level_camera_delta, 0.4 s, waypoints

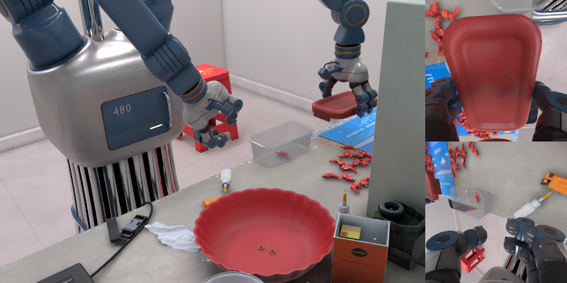R -2 391 876, 45 83 34, -67 56 -49, 22, tips 0 -23 108, 15 22 110, -15 22 109. L 303 418 1053, 1 100 0, -60 0 80, 92, tips 0 56 116, 15 -58 117, -16 -58 117. Camera 519, -3 43 90, 100 7 0

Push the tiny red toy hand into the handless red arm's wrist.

R532505524491500513500t500500500i500500500m500500500 L543536519503500497486t500483500i500516501m500516501
